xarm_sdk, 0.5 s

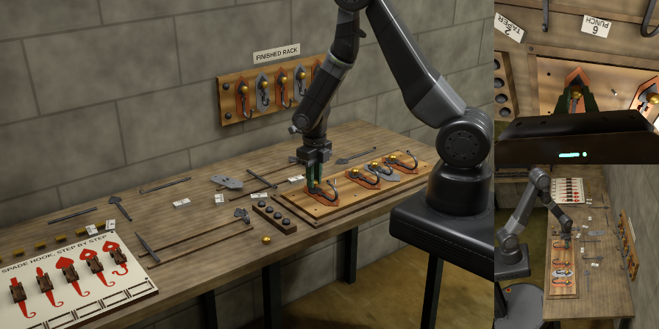R 455 90 855, 0 1 -100, 5 -100 -1, 24. Base. Camera -457 1108 1572, 69 -58 -43, -66 -75 -5
arm.set_servo_cartesian([454.8, 89.7, 855.1, -179.7, 0.1, 2.8])
arm.set_gripper_position(183)
base.move(0.0, 0.0, 0.0)

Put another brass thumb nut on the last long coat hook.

arm.set_servo_cartesian([454.5, 89.6, 849.6, -179.7, 0.0, 2.7])
arm.set_gripper_position(122)
